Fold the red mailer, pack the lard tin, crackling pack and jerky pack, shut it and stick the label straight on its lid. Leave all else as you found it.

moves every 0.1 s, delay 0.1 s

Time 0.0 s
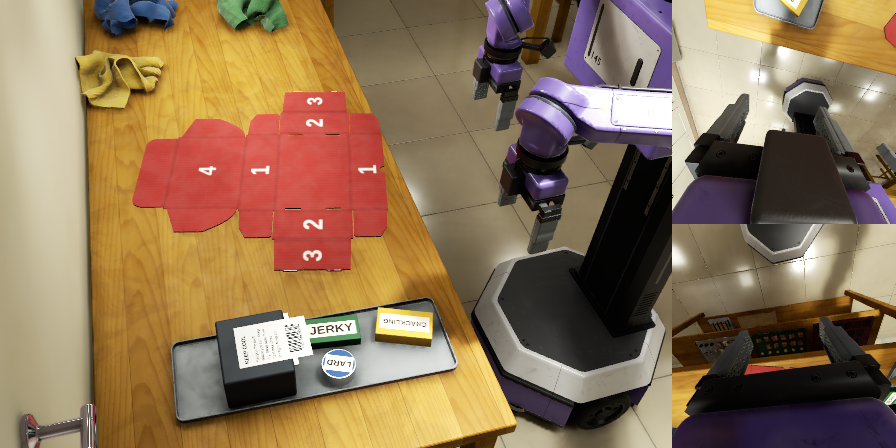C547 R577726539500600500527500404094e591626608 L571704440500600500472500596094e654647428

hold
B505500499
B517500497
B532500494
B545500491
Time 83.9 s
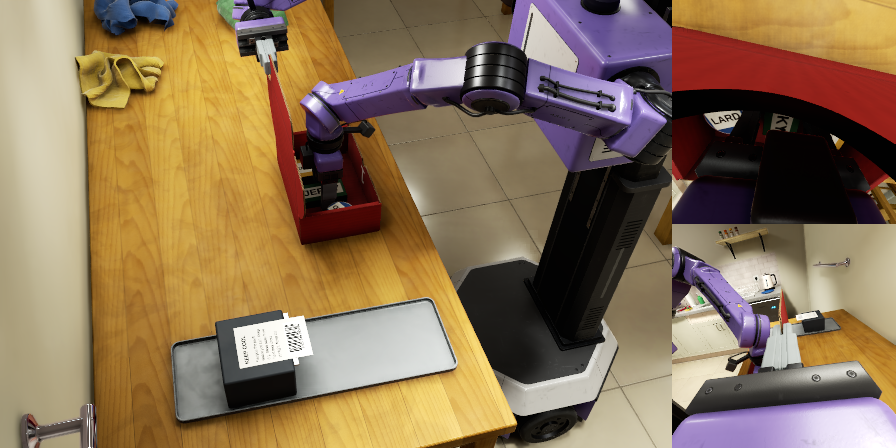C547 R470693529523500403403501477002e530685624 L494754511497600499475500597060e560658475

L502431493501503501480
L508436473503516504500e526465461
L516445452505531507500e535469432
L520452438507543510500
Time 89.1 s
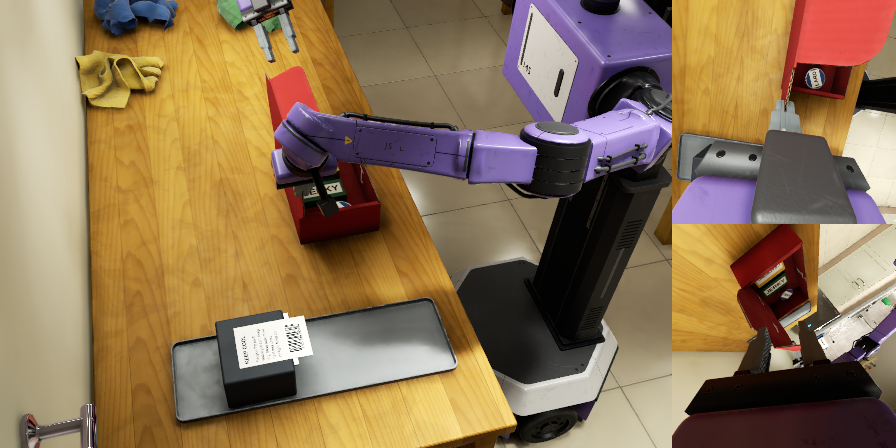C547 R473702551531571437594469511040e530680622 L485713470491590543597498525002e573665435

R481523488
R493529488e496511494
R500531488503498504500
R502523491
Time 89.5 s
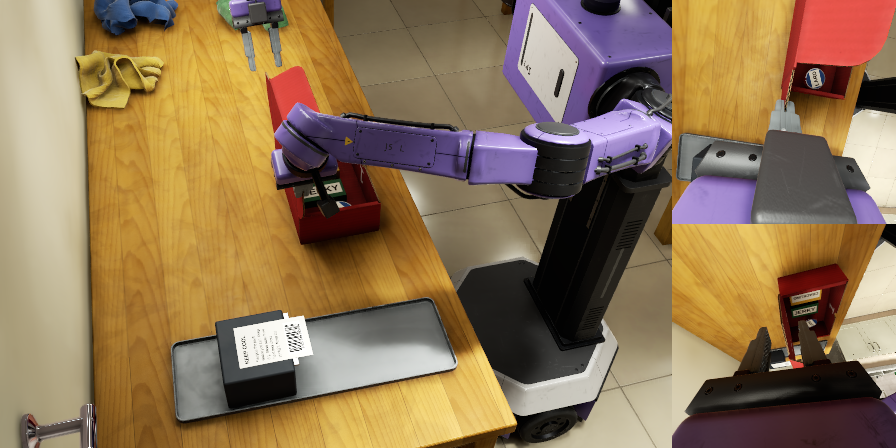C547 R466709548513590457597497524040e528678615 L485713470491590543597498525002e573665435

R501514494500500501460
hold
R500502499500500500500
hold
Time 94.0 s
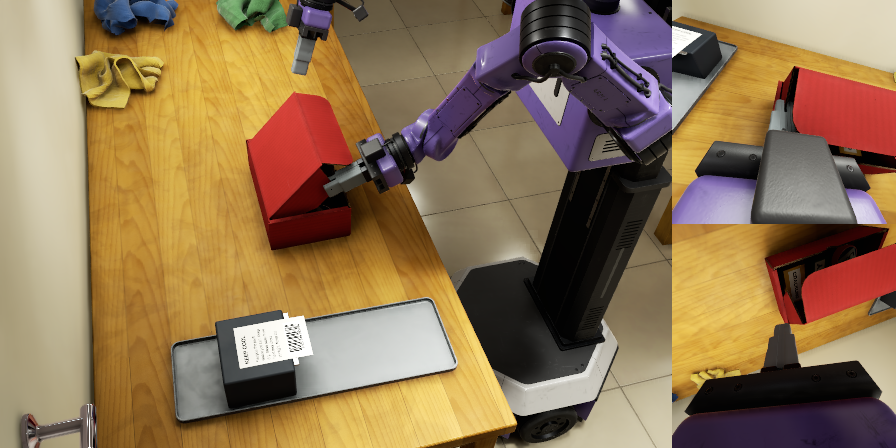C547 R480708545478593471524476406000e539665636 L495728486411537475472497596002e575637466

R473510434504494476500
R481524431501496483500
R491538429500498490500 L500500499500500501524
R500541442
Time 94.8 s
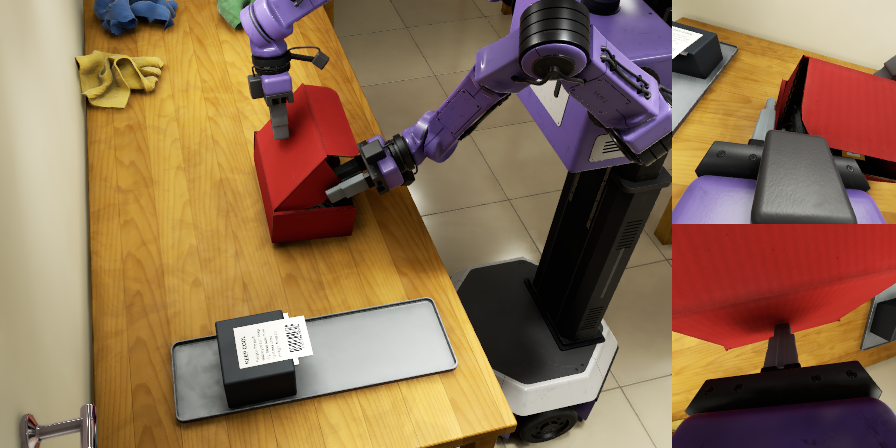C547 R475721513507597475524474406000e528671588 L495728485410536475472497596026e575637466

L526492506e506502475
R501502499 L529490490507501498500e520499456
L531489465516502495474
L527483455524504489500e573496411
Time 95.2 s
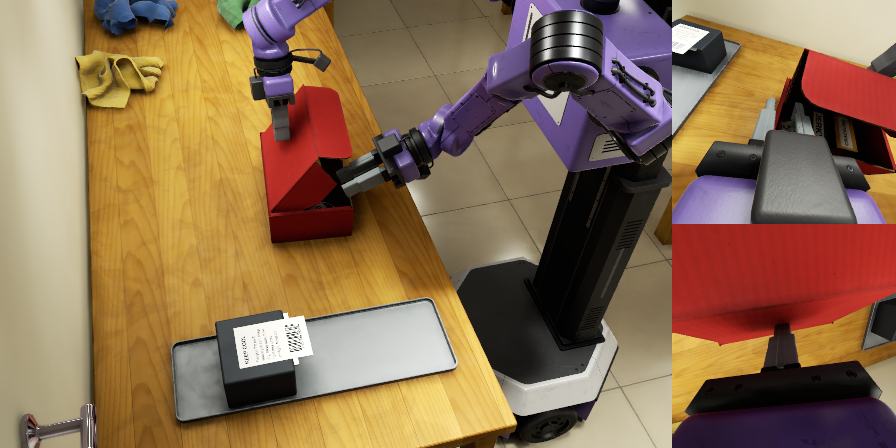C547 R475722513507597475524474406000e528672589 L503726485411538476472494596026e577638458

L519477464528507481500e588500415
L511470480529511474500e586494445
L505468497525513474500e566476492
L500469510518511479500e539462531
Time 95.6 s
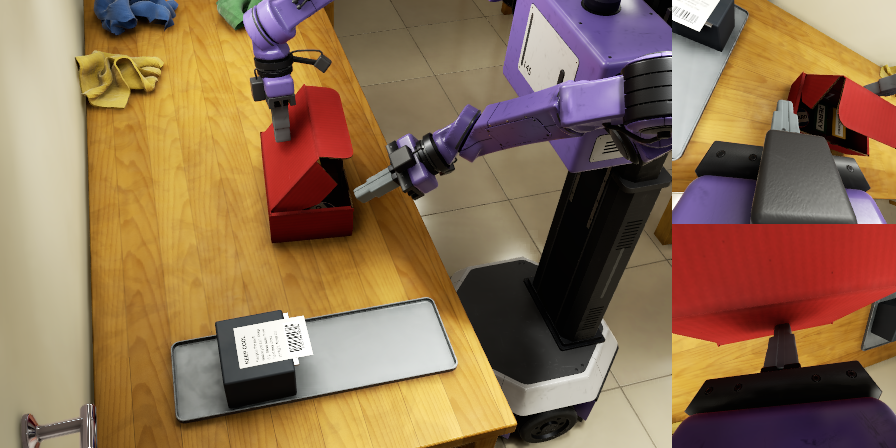C547 R475722512506597475524474406000e528672589 L510720473421560495474474593000e601636434

L497474517510508484500e517461548
L495479518504505487500e503476534
L496485517501505487500e495496508
L498489517500505486500
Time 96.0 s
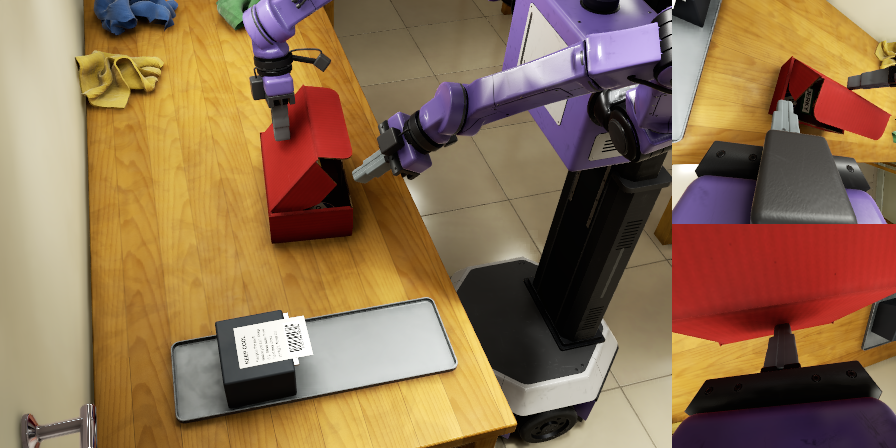C547 R475722513506597475524474406000e528672589 L509711478434575509476468592000e610626443

L500491517500505484500
L501491517500505484500
L501491521500506484500
L497494536500506482500
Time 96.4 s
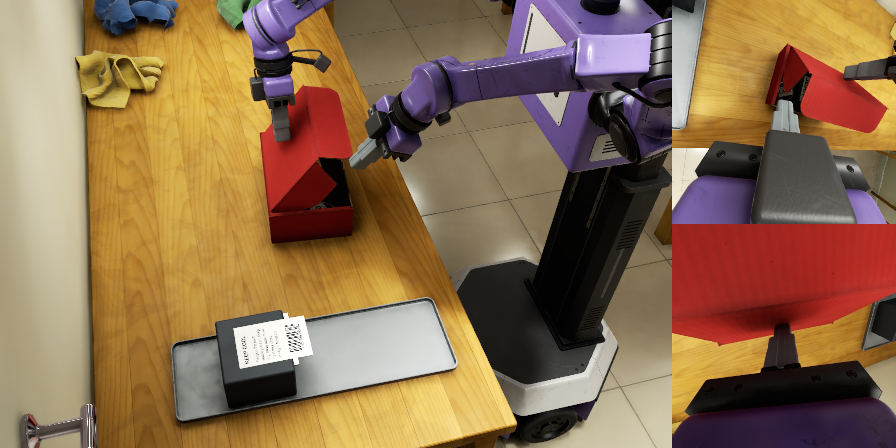C547 R475722513506597475524474406000e528672589 L508709483448585512476472593000e605630439

L491500554501506481500
L486512571503505483500e444508539
L484521577504504486500e445509547
L489520560
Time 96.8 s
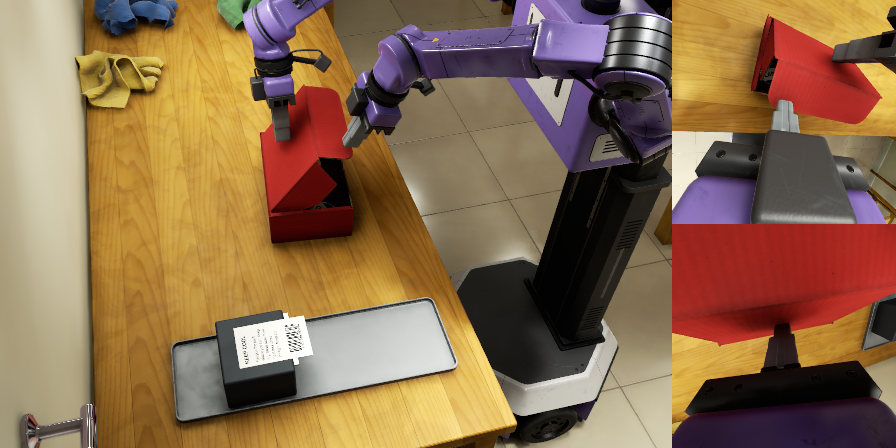C547 R475722513506597475524474406000e528672589 L504711501466593516476475594000e590632449

L494513536
hold
hold
hold
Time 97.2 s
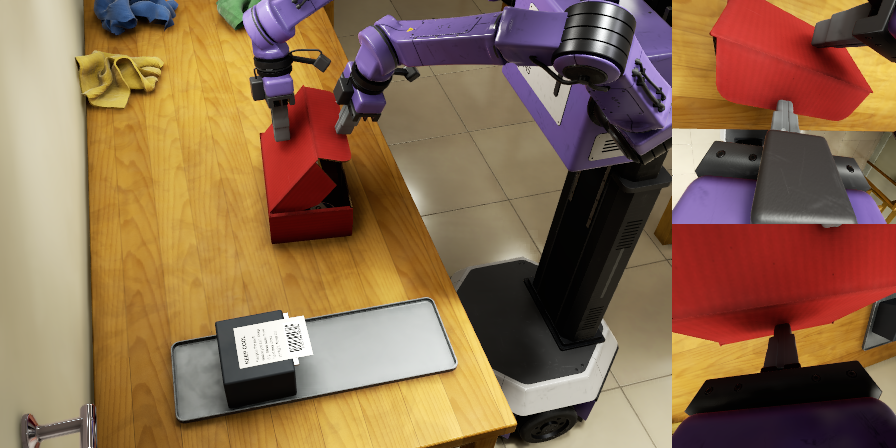C547 R475722513506597475524474406000e528672589 L503714510469593518476474594000e584633455

hold
hold
L500500500
hold
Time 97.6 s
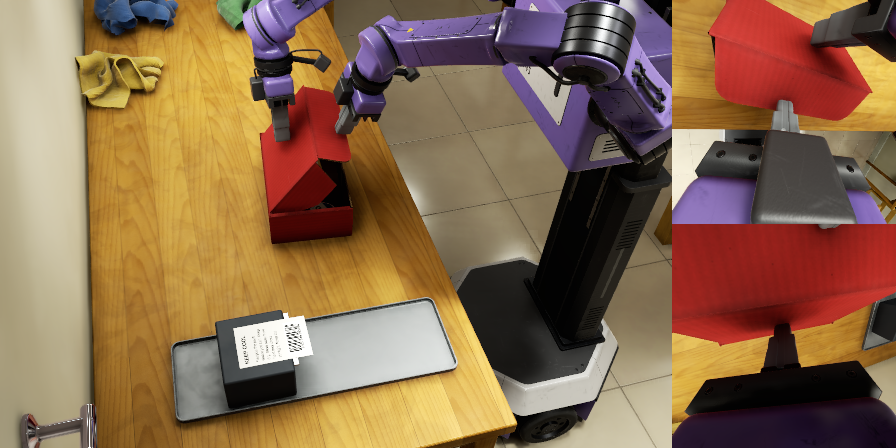C547 R475722513506597475524474406000e528672589 L503714510469593518476474594000e584633455

R503499503500503500500 L500504500500503500500
R507498509500508500500 L500512500500508500500
R511499512500510500500 L500520501500510500500
R512503511 L501525501500508500500
R512507507500504499500 L502527501
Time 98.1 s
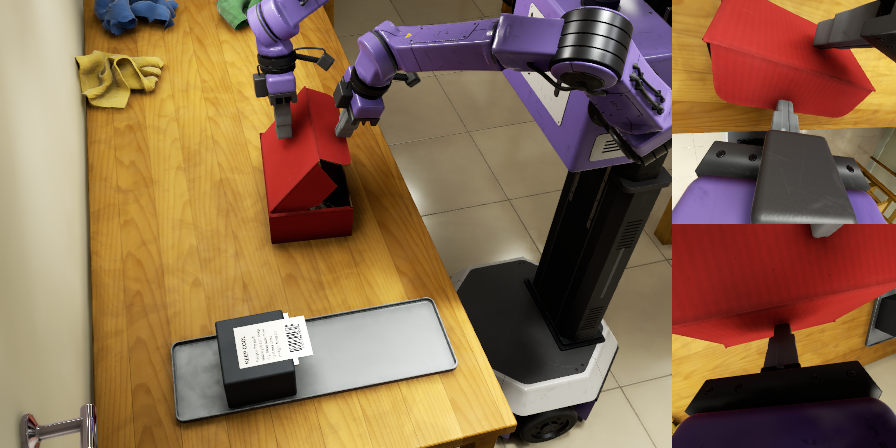C547 R476721515504597475518474405000e528670593 L503717510470593520482474595000e583634454

R511510504 L501529501
R511511502 L499528500
R509511501 L496526500e488511502
R508511501 L494523499
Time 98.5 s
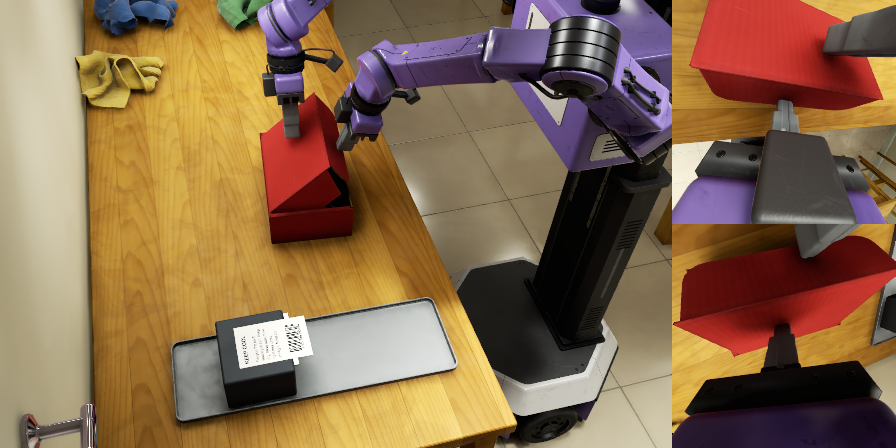C547 R480724517504597474515474405000e528669599 L503726510471593521485474595000e579638454

R508510501 L494520499
R507511501 L496518499
R507511501 L498515500500500500500
R507511501 L501514500
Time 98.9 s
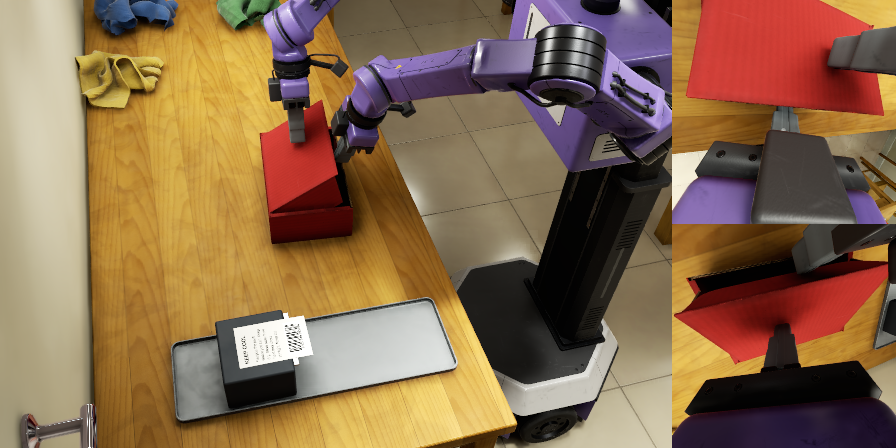C547 R482727517504597474515474405000e528669600 L502733510471593521485474596000e576640455

R506511501e499506505 L503512500
R506511500e499507504 L504510500
R505510500 L505508501
R504509500 L504505501
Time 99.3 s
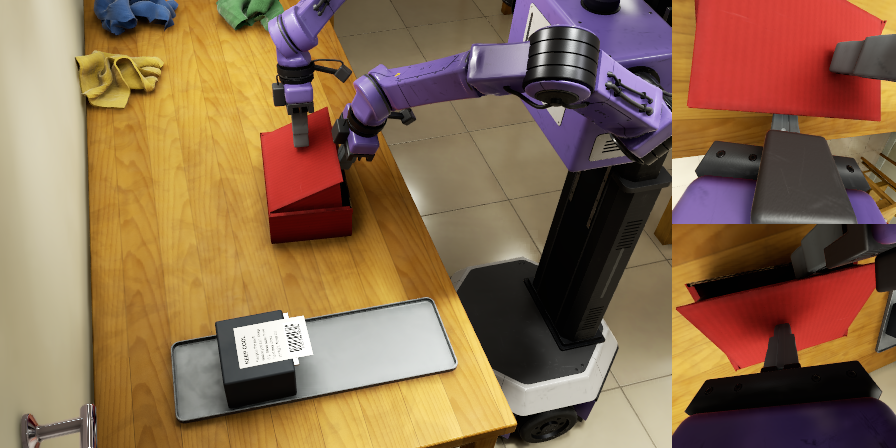C547 R484730517504597474514474405000e527671602 L503737510471594521485474596000e575641455

hold
hold
hold
hold
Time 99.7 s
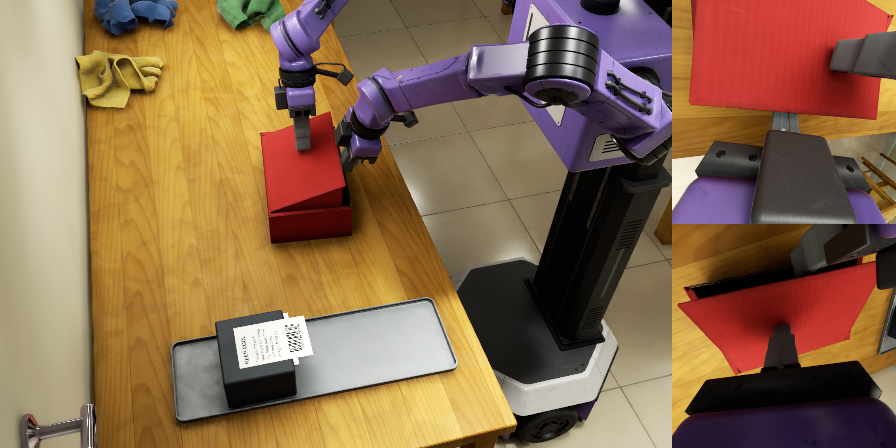C547 R484731517504597474515474405000e527671602 L504738510471594521485474595000e575641455

L514485488499501501500
L525472475497503502536
R502504500500501500500 L518464458491507504500
R503507500 L500466444485512507500e530488474
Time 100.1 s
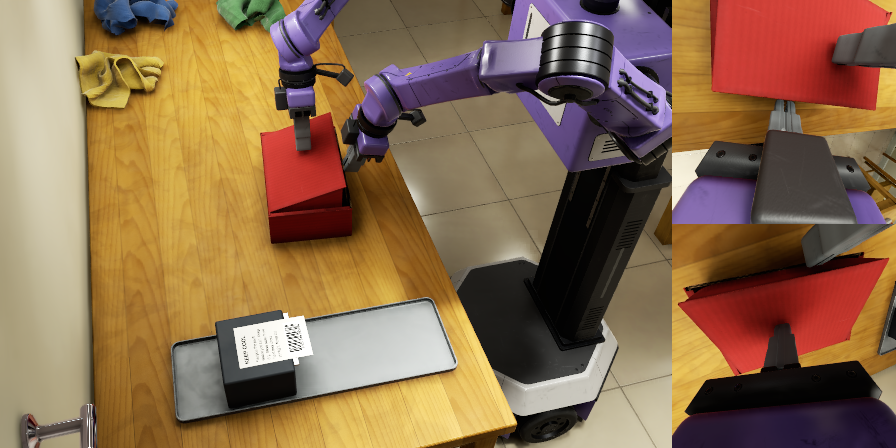C547 R484731517504597474514474405000e527671602 L508733506471594520487476596019e579638453

R504510500 L478471433481516508500e519499475
R503511500 L464476424478518509500e511507475
R502512500 L462481418477518509500e508510475
R502512500 L468486415476519510500
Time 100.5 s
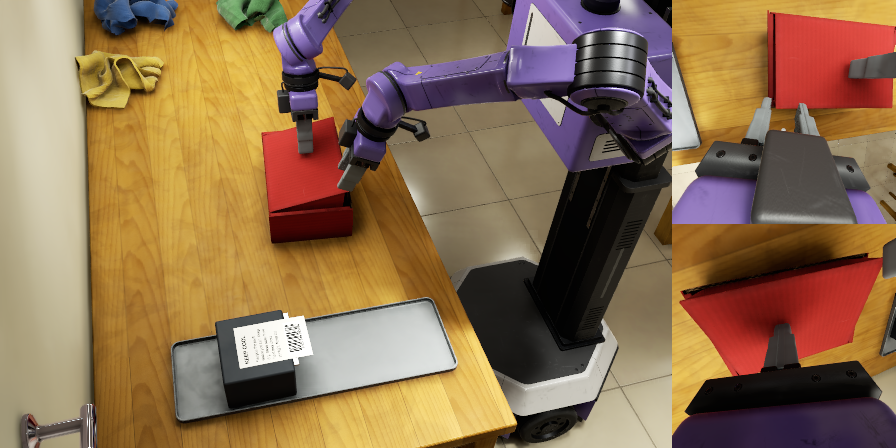C547 R485734518504597474514474404000e527672603 L501724483464593505507498600036e587637443

R502512500 L482493413472522512500
R501512500 L495499411468526514500e528502473
R501512500 L505507407464530516500e536504469
R501511500 L510512405461532517500e540511463
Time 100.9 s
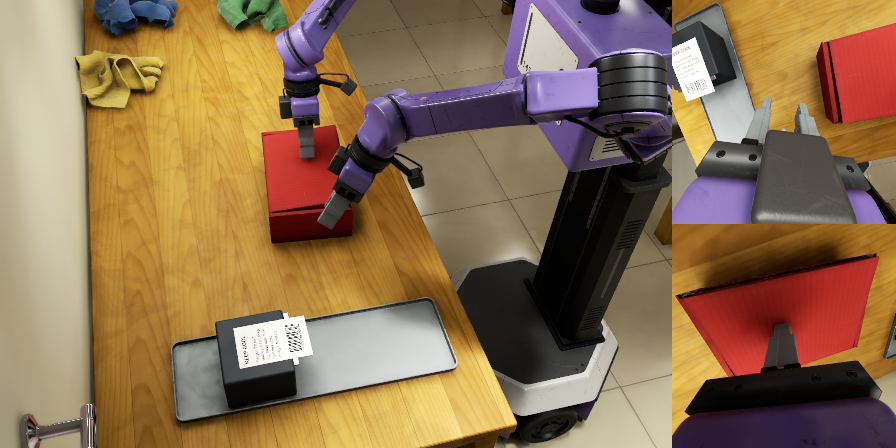C547 R486737518504597474514474404000e527673603 L497722455450586487530531590036e595639435

R500512500 L512518408460533517500e542522456
R500512500 L512521416460533517500e544538450
R500510500 L509523432462532517500
L503524447464531516500
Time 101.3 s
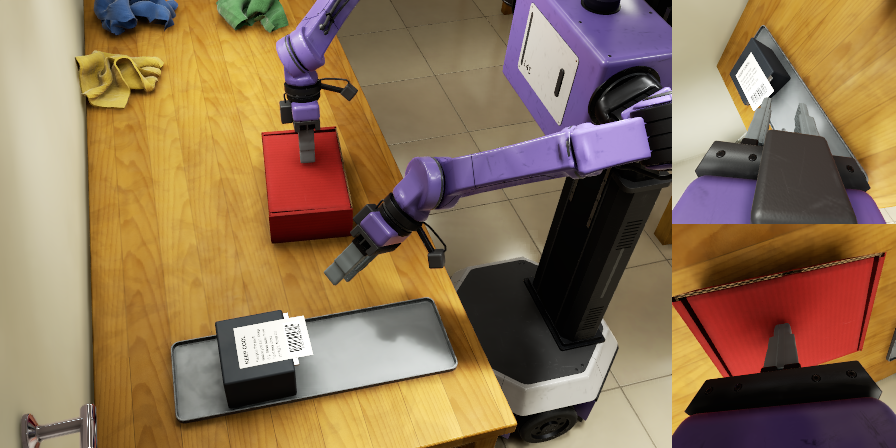C547 R486740518504596474514474404000e527674603 L501728428430567476547569554036e608648420

L490524461467528515500
L479523471471524513500
L481517481480516509500
L488510489
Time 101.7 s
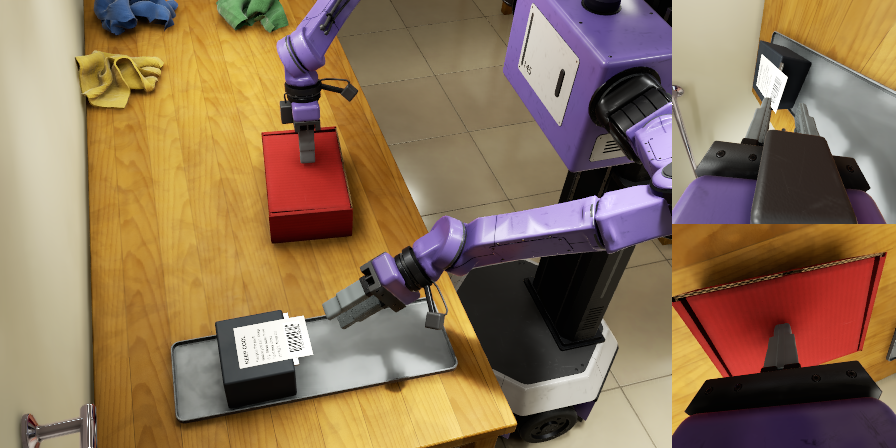C547 R486740518503597474514474404000e527674603 L497735417415549479546587516036e612664411

hold
L498501498498501501500
hold
hold
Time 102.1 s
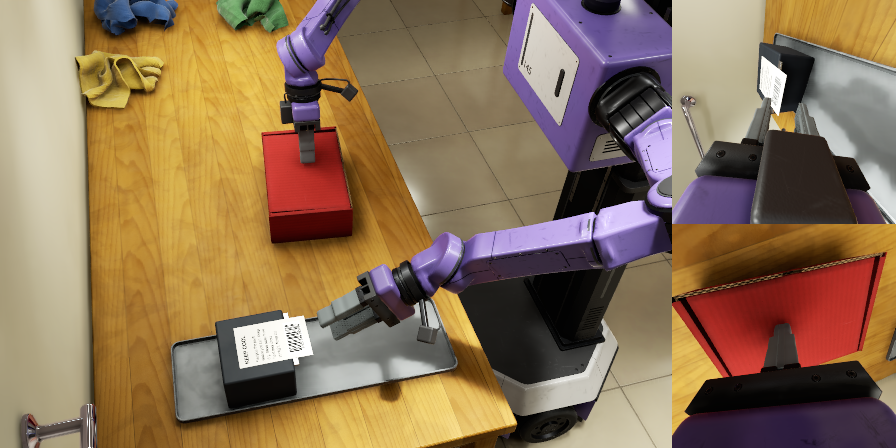C547 R486740518503596474514474404000e527675603 L496736416414546479545589511036e612667410

R497489503500501500500 L486504496500501500500e492509499
R490474509500501501500 L475507493500502500500e483512501
R471468526500501503500 L471506492e478510503
R455471541500502504500 L475502495e480507504
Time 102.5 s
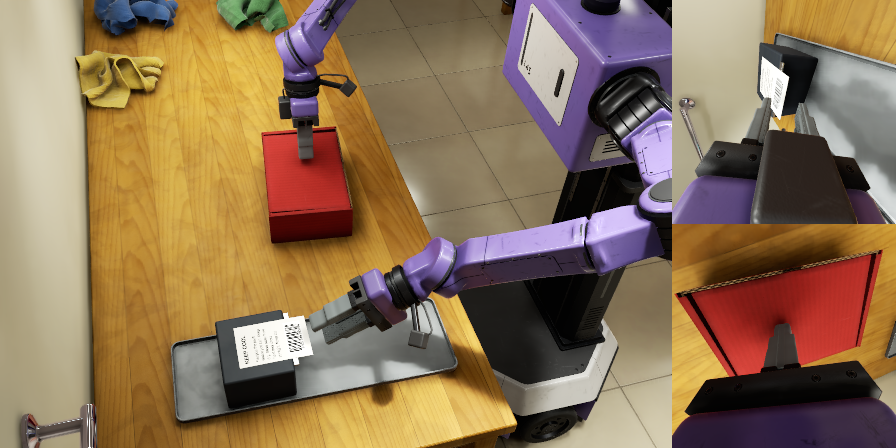C547 R483735520502597474513474404000e527672605 L490738414413546480545589510036e608669411

R459482539500501504500 L484499498
R474491526 L491498500500500500464
L497499499
hold
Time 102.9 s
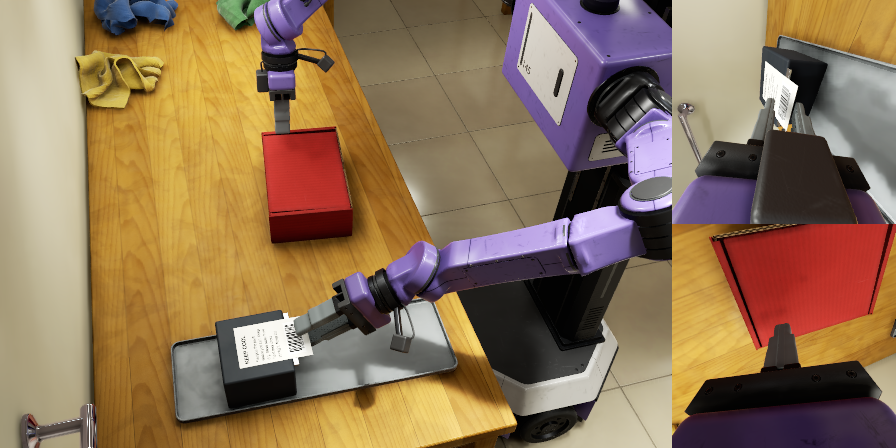C547 R473730530499596474513474404000e528672608 L486737413413546481545589510002e605670411

L501501499
hold
hold
L502504500
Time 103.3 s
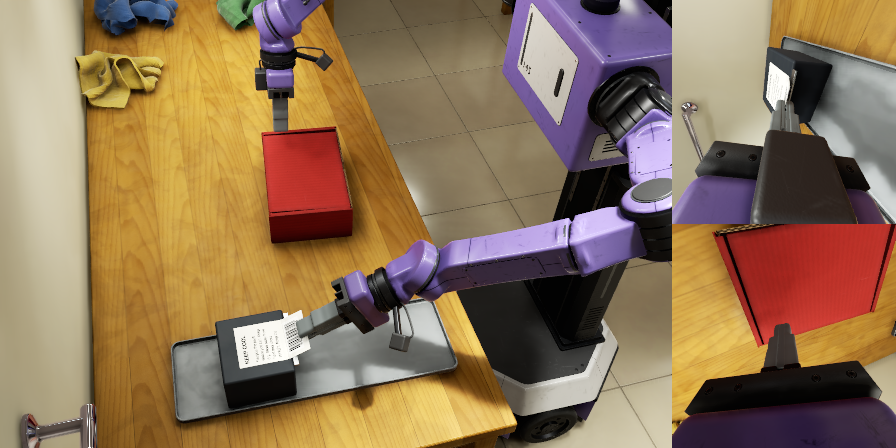C547 R472730530499597474513474404000e528672608 L485736413412544480543590510000e606670411

L500497499e500496501
L498487499e502493501
L495478498e501487503
L491471498
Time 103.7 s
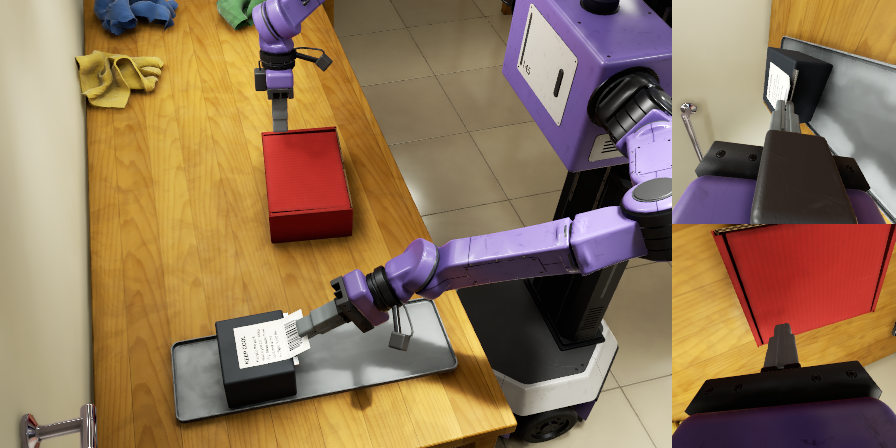C547 R472730530499597474513474404000e528672608 L485733413413546481545589510000e606669411

L489470497
L490469499
L496464501
L502460507500501500500
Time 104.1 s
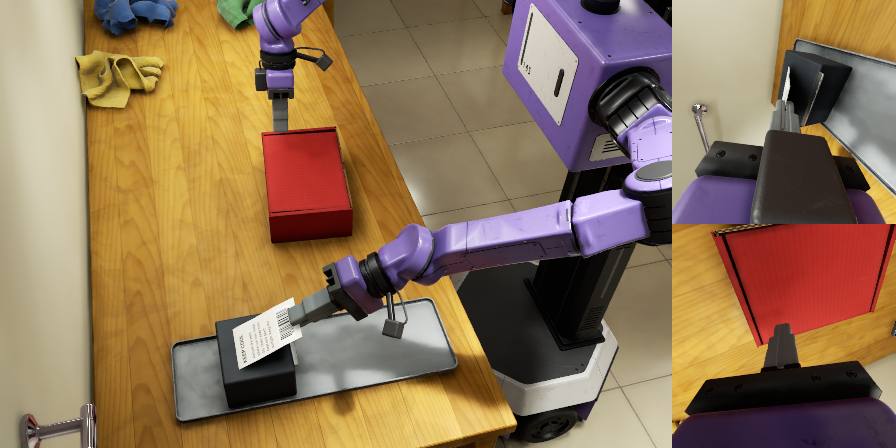C547 R472730530499597474513474404000e528672608 L482724412413546481545589510000e605662414

L507467523
L507478542500502500500
L506489564
L504494581500502500500
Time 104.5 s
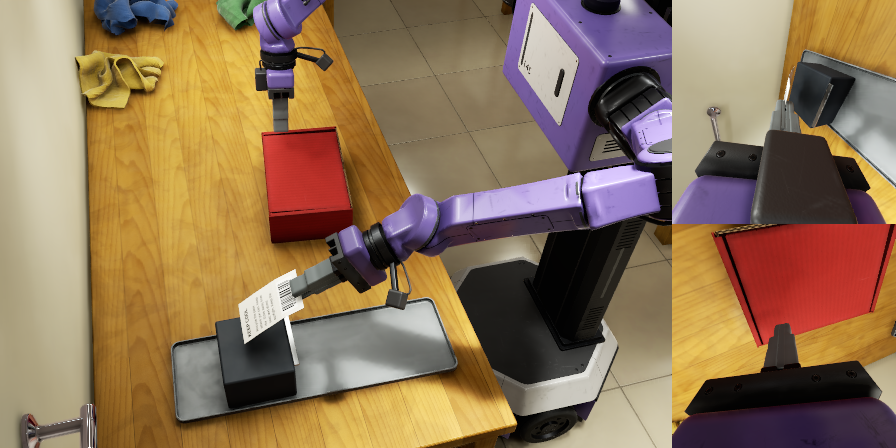C547 R473730530499597474513474404000e528672608 L484715420413546482545589509000e607656416

L504497594500502500500
L504498602500502500500
L506499602500502500500e459479535
L508500599500503500500e458475544
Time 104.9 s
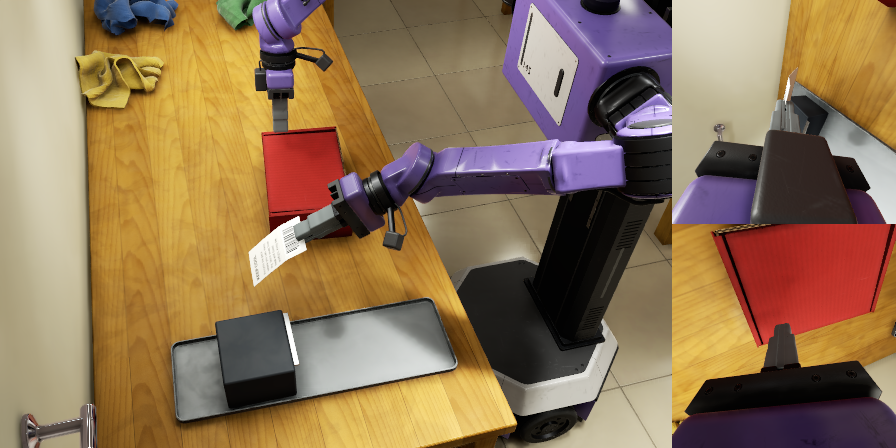C547 R472730530499597474513474404000e528672608 L484714453413546484545589508000e596651423

L511502596
L513503593500503500500
L516505592
L517506589500502500500
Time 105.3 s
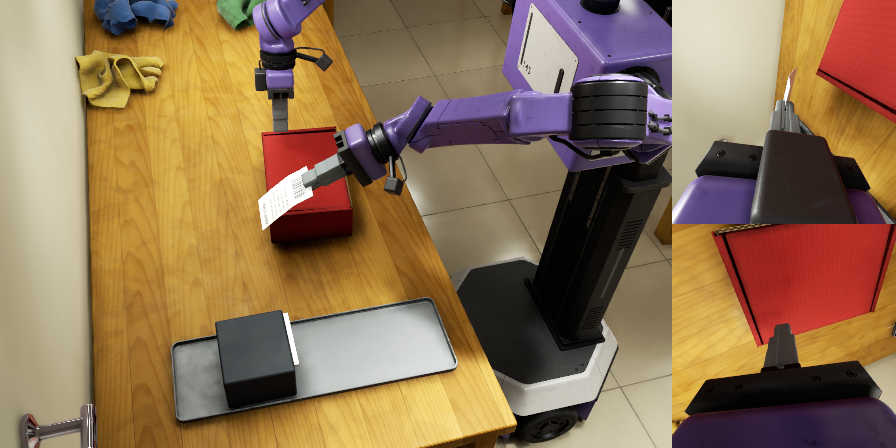C547 R472730530499597474513474404000e528672608 L487715482412546486545589507000e584644439

L516508582500502500500
L513508573500502500500e472499549
L509511560
L506511546
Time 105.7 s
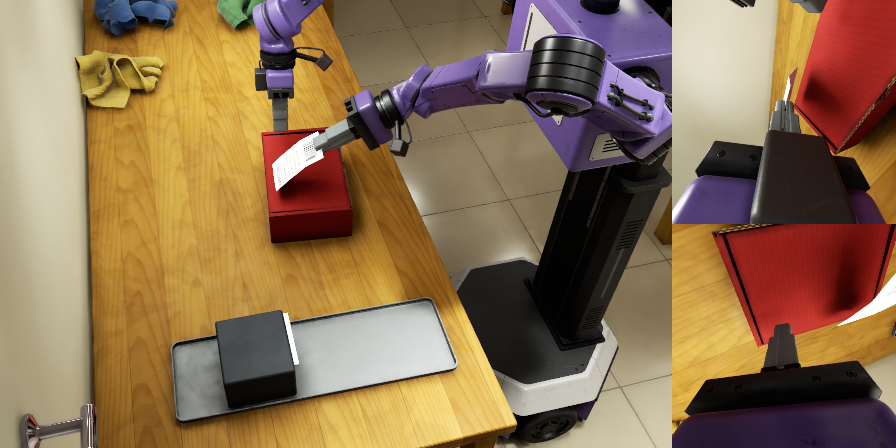C547 R472730530499597474513474404000e528672608 L491717506412546487546589506000e574642455

L503509529
hold
hold
hold
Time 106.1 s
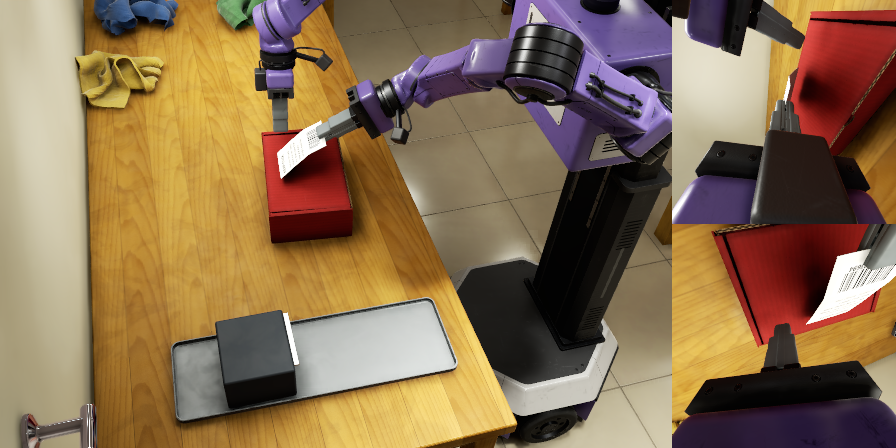C547 R472730530499597474513474404000e528672608 L492719513412546487546589506000e571643461

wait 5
L500499499
hold
hold
hold
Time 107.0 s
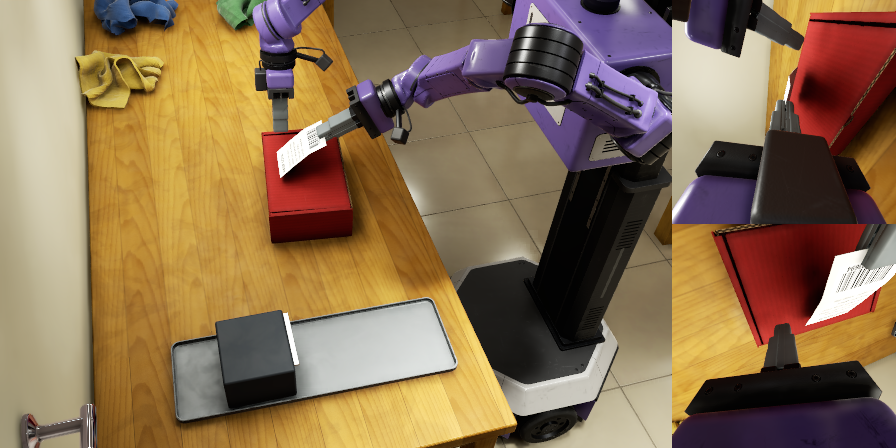C547 R472730530499597474513474404000e528672608 L492719513412546487546589506000e571643460

L501508500500501500500
R500500496501500500500 L503516500
R502503478507500499500 L504523501500502500500
R504507457513500498500e498503435 L504526500
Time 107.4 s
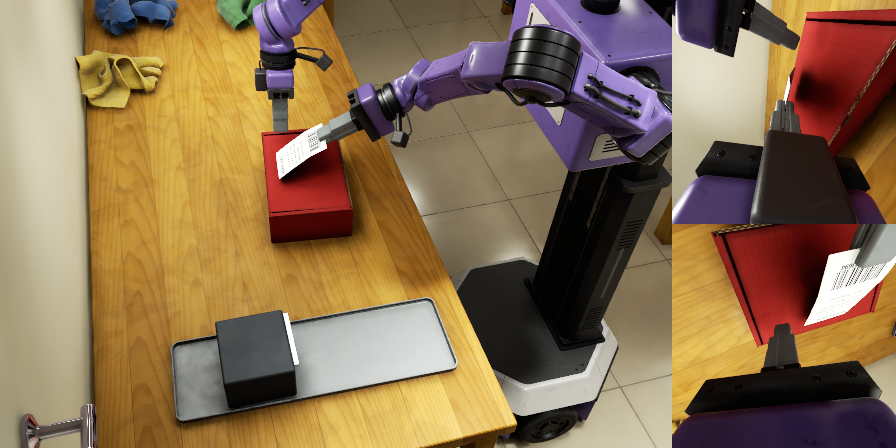C547 R472730528499597476513476404000e527672605 L492723514412546488546589506000e569645461

R506515446516500498500 L504526499
R507523447515500498500 L505527499
R506524463511500499500 L505526500
R504521481 L505525502e489516503
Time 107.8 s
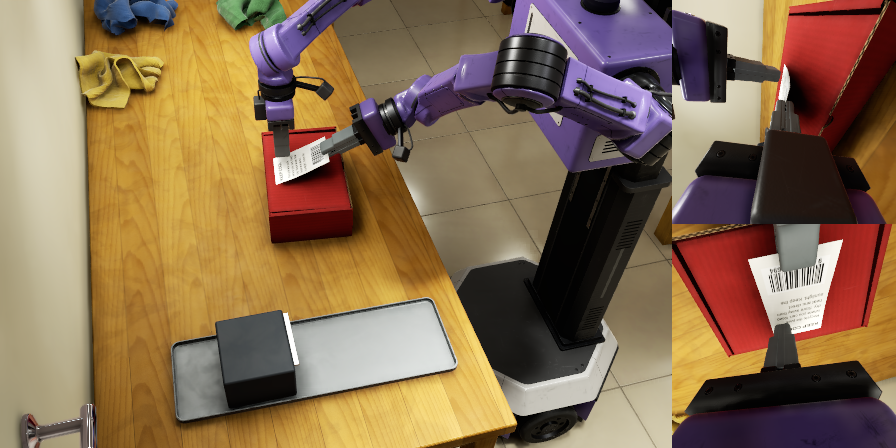C547 R474736513501600491513491401000e529675581 L494731513412546489546589506000e566649463

R501516493 L504518502e492513501
R500513499 L503510502500500500516e496507500
R500509499 L501502501
L501498500
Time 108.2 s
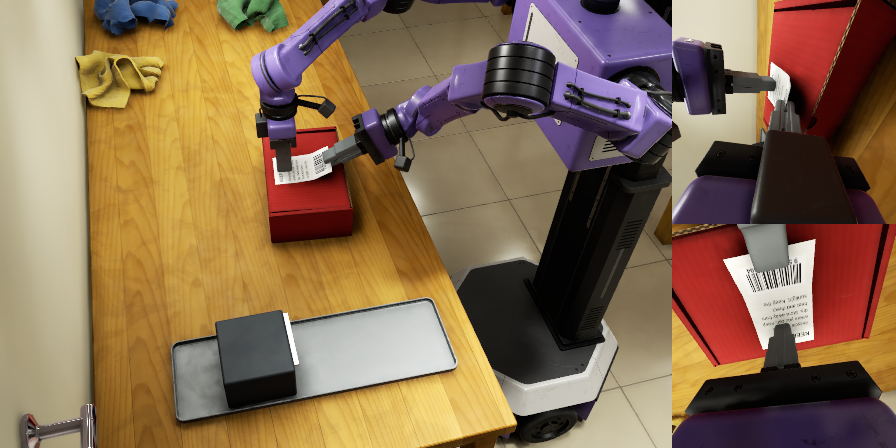C547 R475739511501600493513493401000e529677578 L495736514412546489546589505016e564652463

hold
L501498500
L513497501
L527493502500500499534
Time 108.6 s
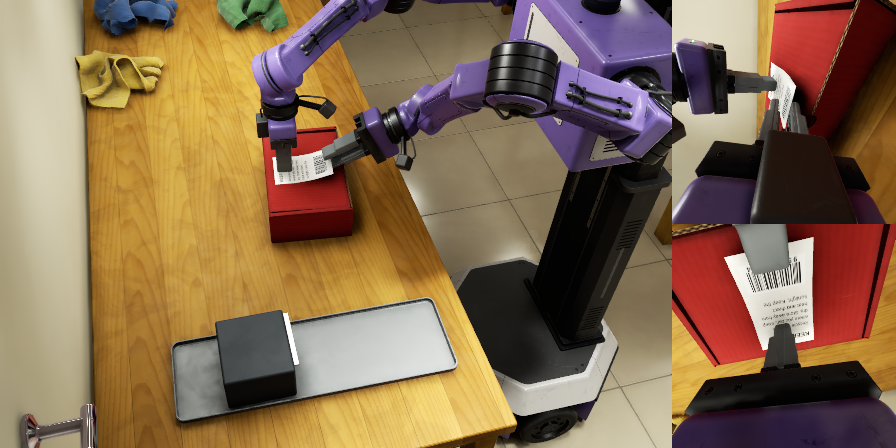C547 R475739511500600493513493401000e529677578 L495735514412546489546589505016e565652463

L537486497501500495500
R500506499 L541479488501499490500e526473476
R500498499 L545472468501499485500e543468454
R503490500 L541463455502499484500e558468439
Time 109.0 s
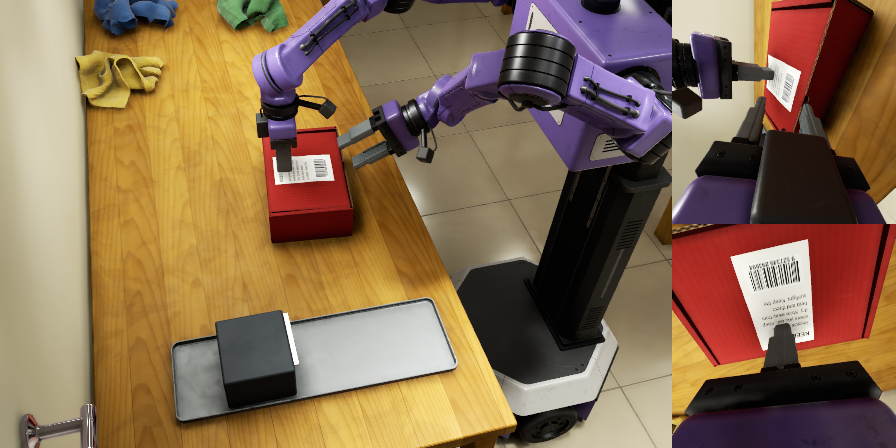C547 R475739511500600493513493401000e529677577 L508729511416553489552585506050e572644457

R518487501 L530469461502499487500e551477448
R534488503 L519480477
R534497505
R522507505
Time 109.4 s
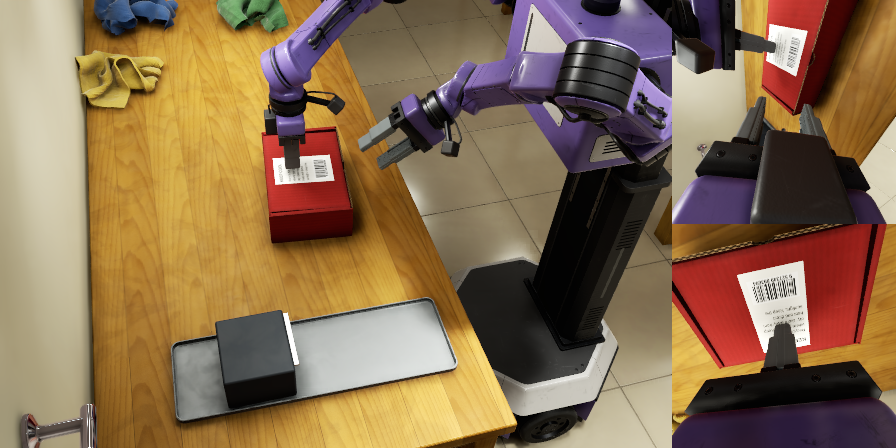C547 R481736511501600494513494401000e529674582 L516721501422561490561579508050e584638445

R509514503e498505510 L500500500
R503517500
R502513499
R501505500
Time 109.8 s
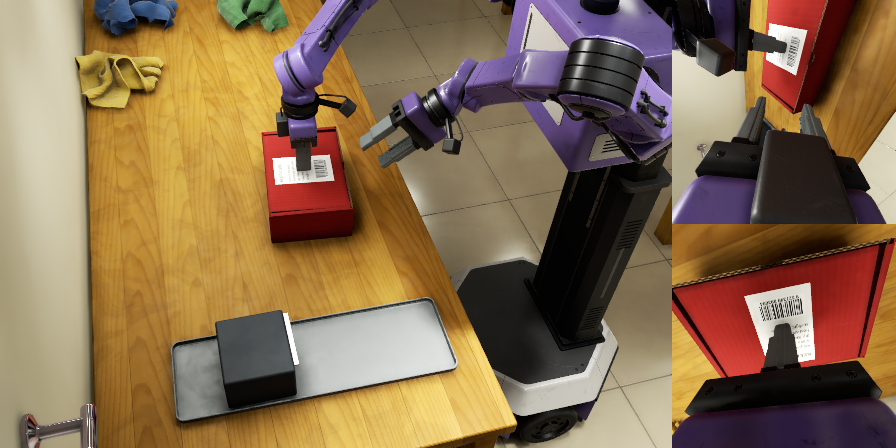C547 R484740512501600494513493401000e528673586 L516721501422562489561578508050e585638444

R501497500
R504488500
R519485502
R533487504
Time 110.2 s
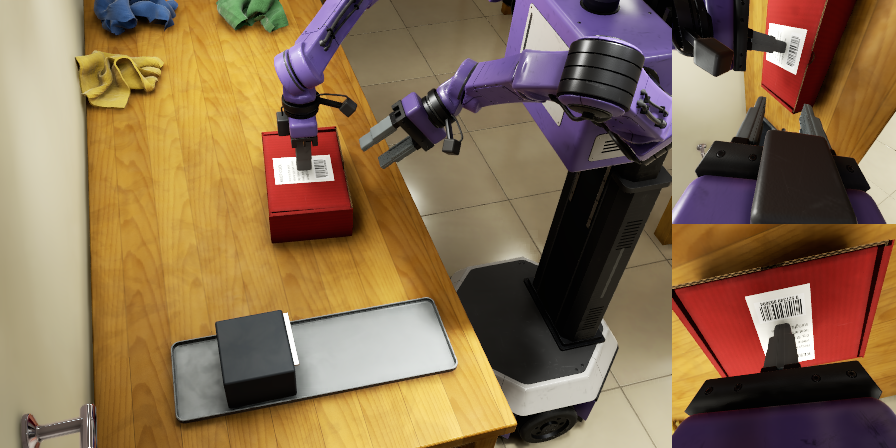C547 R485738512501600493513493401000e528671587 L516721501422562489562578508050e585638444

R533497504e501488520
R521507503
R509515501
R502518500
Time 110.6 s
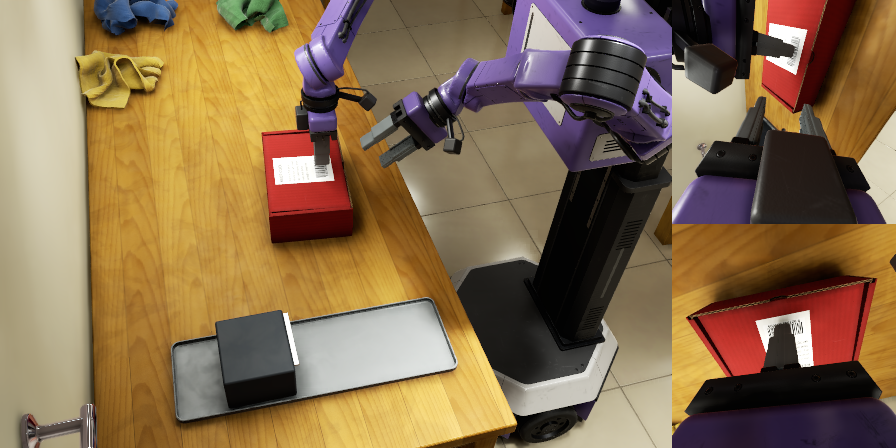C547 R493738514501600493513493401000e528669592 L516721501422562489561579508050e585638444

R501514500
R501504500
R501484502499500500500
R501463505497500501540e504483515
